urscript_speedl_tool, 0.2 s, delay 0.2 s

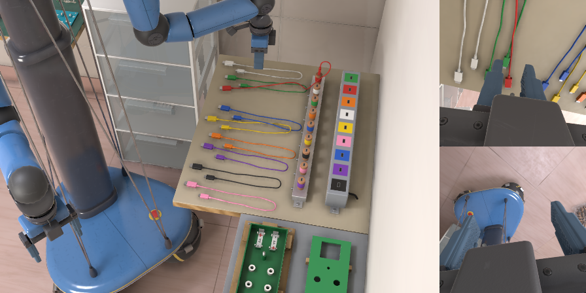R -406 1166 674, 0 100 0, -79 0 -62, 94. L 79 1269 1359, -2 100 -2, -9 -2 -100, 26. Base. Camera 1387, -3 78 63, 100 3 0

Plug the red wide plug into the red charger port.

speedl(in_tool([0.000, 0.000, 0.000, 0.00, 0.00, 0.00]), a=5) # right
rq_move(0) # right
speedl(in_tool([-0.044, 0.011, 0.112, 0.01, -0.66, -0.11]), a=5) # left
rq_move(184) # left
set_base([0.000, 0.000, 0.00])
